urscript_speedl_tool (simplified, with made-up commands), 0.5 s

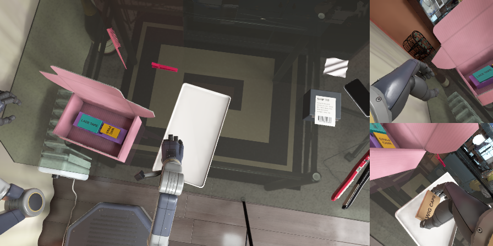R -68 1113 182, 0 100 2, -5 -2 100, 88, tips 15 -3 124, 21 100 126, 4 100 125, -13 99 121, -28 95 107. L -558 916 297, 12 94 32, -33 34 -88, 35, tips 15 -22 124, 21 -72 126, 4 -72 125, -12 -73 122, -27 -75 109. Base. Camera 1919, -1 96 27, 100 1 0

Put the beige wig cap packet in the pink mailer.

right: speedl(in_tool([0.164, 0.026, -0.145, 0.00, -0.01, 0.10]), a=5)
right: rq_move(60)
right: set_thumb([0.000, 0.000, 0.000])
right: set_index([0.000, 0.000, 0.000])
right: set_middle([0.000, 0.000, 0.000])
right: set_ring([0.000, 0.000, 0.000])
right: set_little([0.000, 0.000, 0.000])
left: speedl(in_tool([0.001, 0.000, 0.000, 0.00, 0.00, 0.00]), a=5)
left: rq_move(161)
left: set_thumb([0.000, 0.000, 0.000])
left: set_index([0.000, 0.000, 0.000])
left: set_middle([0.000, 0.000, 0.000])
left: set_ring([0.000, 0.000, 0.000])
left: set_little([0.000, 0.000, 0.000])
set_base([0.000, 0.000, 0.000])
